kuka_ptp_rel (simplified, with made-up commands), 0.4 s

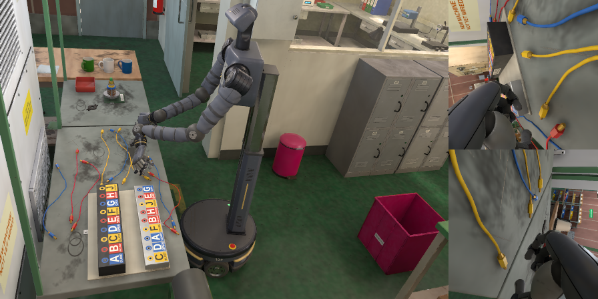R joints 22 2 -47 68 -38 -85 27, 530 -164 39, -5 -77 -64, 99 2 -10, 21, tips 16 21 107, 17 70 107, 7 44 74, -10 40 65, -21 39 59. L joints 28 5 -26 55 -31 -110 51, 460 303 40, -68 37 -64, -55 -83 11, 21, tips 16 -21 107, 17 -70 107, 6 -44 73, -10 -40 66, -21 -39 60. Torso joints 902. Base. Camera 307 1816 1237, -12 -82 -55, -99 4 14

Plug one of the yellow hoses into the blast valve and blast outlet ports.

R: PTP_REL {A1 0.13, A2 -0.82, A3 -0.24, A4 -3.89, A5 -0.57, A6 2.29, A7 2.33}
R: GRIP(13.6)
R: SET_thumb({thumb_x 0.7, thumb_y -0.2, thumb_z 1.7})
R: SET_index({index_x 0.1, index_y 0.4, index_z 2.9})
R: SET_middle({middle_x -0.8, middle_y 0.0, middle_z 1.1})
R: SET_ring({ring_x -0.2, ring_y -0.4, ring_z 2.1})
R: SET_little({little_x -0.2, little_y 0.0, little_z 1.7})
L: PTP_REL {A1 -0.02, A2 -0.05, A3 -0.02, A4 -0.10, A5 -0.03, A6 0.06, A7 0.10}
L: GRIP(22.8)
L: SET_thumb({thumb_x 0.0, thumb_y 5.9, thumb_z 2.3})
L: SET_index({index_x -0.5, index_y -7.6, index_z 2.1})
L: SET_middle({middle_x -0.4, middle_y 0.0, middle_z 2.4})
L: SET_ring({ring_x 0.0, ring_y -0.1, ring_z 1.1})
